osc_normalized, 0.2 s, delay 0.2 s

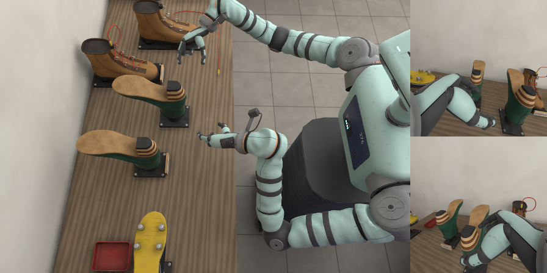R 595 -262 286, 0 78 -62, 100 -2 -1, 43, tips 13 1 104, 12 77 105, 5 37 62. L 531 -21 274, 35 -70 -62, -90 -44 0, 38, tips 12 -4 105, 13 -74 105, 5 -37 63. Camera 542 336 1052, 0 -39 -92, -100 -1 0

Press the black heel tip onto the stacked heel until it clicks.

[-0.001, 0.001, -0.002, 0.000, 0.000, 0.000, -0.07, 0.000, 0.000, 0.000, 0.000, 0.000, 0.000, 0.000, 0.000, 0.000, 0.003, 0.001, -0.001, 0.000, 0.000, 0.000, 0.04, 0.000, 0.000, 0.000, 0.000, 0.000, 0.000, 0.000, 0.000, 0.000]
